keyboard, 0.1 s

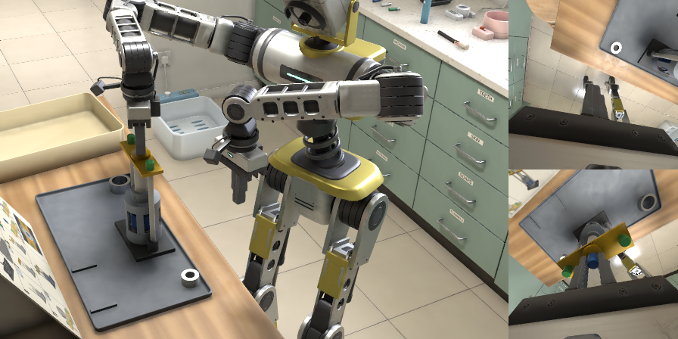R -214 809 1348, 0 100 0, -15 0 99, 19. L 4 829 1194, 1 100 -1, -62 1 78, 0. Camera 1909, 2 54 84, 100 -4 0

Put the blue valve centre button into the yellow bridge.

R> z13
